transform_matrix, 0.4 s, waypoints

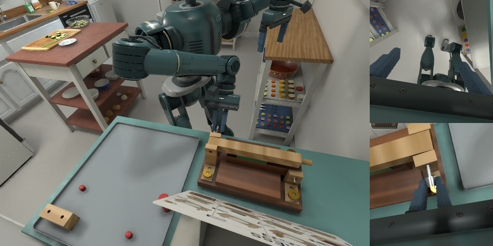R 408 -196 133, 28 -42 -86, -83 -56 0, 17. L 313 163 286, 0 0 -100, 0 -100 0, 110. Base. Camera 729 -515 613, -61 36 -70, 58 81 -10
right matrix: 0.478 -0.832 0.282 0.408 -0.719 -0.555 -0.418 -0.196 0.504 -0.003 -0.864 0.133; gripper: 0.017
left matrix: 1.000 0.001 0.000 0.313 0.001 -1.000 -0.001 0.163 0.000 0.001 -1.000 0.286; gripper: 0.110
base: 0.000 0.000 0.000

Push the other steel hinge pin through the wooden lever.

right matrix: 0.474 -0.832 0.289 0.414 -0.719 -0.555 -0.419 -0.205 0.509 -0.009 -0.861 0.134; gripper: 0.000
